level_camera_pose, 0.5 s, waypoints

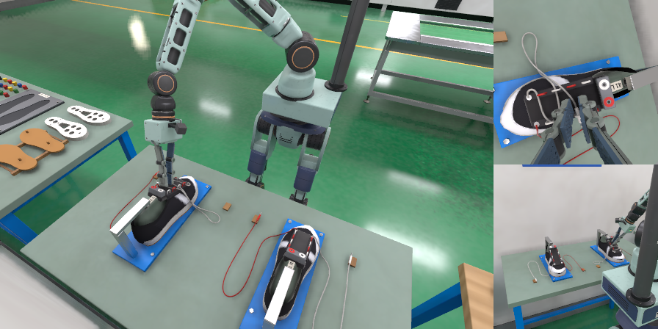R -239 565 500, -4 88 -48, -41 -45 -79, 12. Base. Camera 698, 1 71 71, 100 -2 0
R440641375496588452459455421012 B500500500

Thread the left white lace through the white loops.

R438639378480589460459455421012
